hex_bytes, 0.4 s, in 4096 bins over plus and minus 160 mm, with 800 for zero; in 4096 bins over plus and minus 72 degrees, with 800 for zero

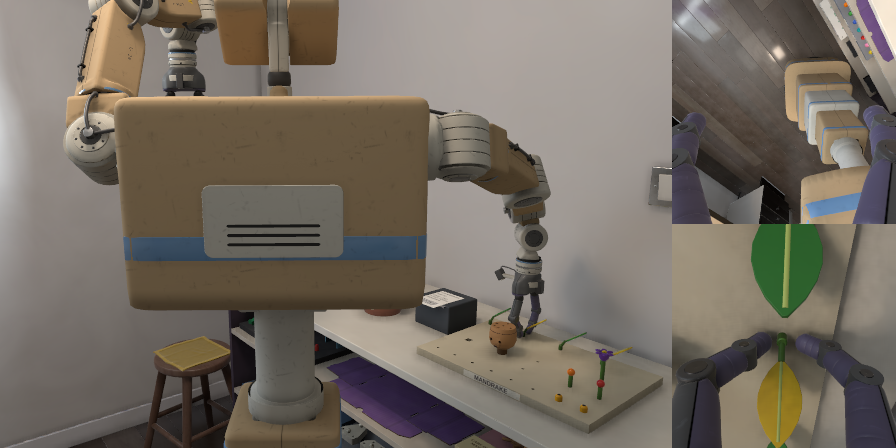R 454 530 1283, 0 100 0, 79 0 61, 19, tips 0 -18 146, 0 17 147. L -333 60 1270, 0 100 0, 100 0 0, 126, tips 0 75 146, 0 -74 147. Base. Camera 565, 0 20 98, 100 1 0

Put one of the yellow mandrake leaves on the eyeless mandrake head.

8107E1812800800800ED78008388008007BF801800800800800800800000800800800800800800800800800
